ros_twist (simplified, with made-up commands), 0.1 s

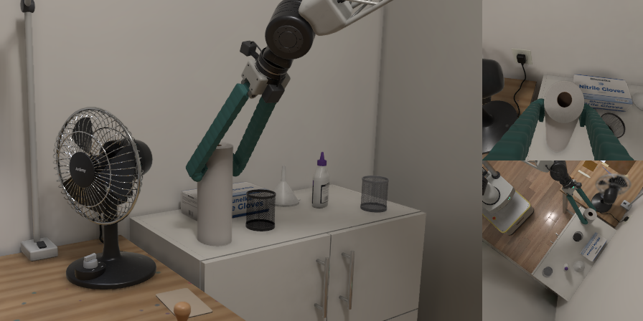R 979 401 917, 64 7 -76, 12 -99 0, 80. Camera -229 970 1203, 87 -45 -20, -46 -89 2

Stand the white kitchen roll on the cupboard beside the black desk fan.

twist: {linear: {x: 0.000, y: 0.000, z: 0.000}, angular: {x: 0.02, y: 0.03, z: -0.01}}
gripper: {position: 0.112}
